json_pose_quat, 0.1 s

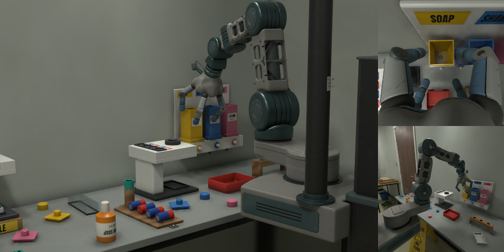R 653 -159 236, 47 -5 -88, -69 -65 -32, 97, tips 0 -59 158, 59 0 157, 0 57 157, -57 0 157. Base. Camera -803 1274 528, 71 -68 -16, -69 -72 -1
{"arm": {"position": [0.653, -0.159, 0.236], "rotation": [0.077, -0.878, 0.411, -0.231], "gripper": 0.097, "thumb": [0.000, -0.059, 0.158], "index": [0.059, 0.000, 0.157], "middle": [0.000, 0.057, 0.157], "ring": [-0.057, 0.000, 0.157]}, "base": [0.000, 0.000, 0.000]}

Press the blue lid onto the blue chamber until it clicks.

{"arm": {"position": [0.635, -0.137, 0.250], "rotation": [0.079, -0.882, 0.404, -0.230], "gripper": 0.073, "thumb": [0.000, -0.047, 0.157], "index": [0.047, 0.000, 0.157], "middle": [0.000, 0.045, 0.157], "ring": [-0.045, 0.000, 0.157]}}
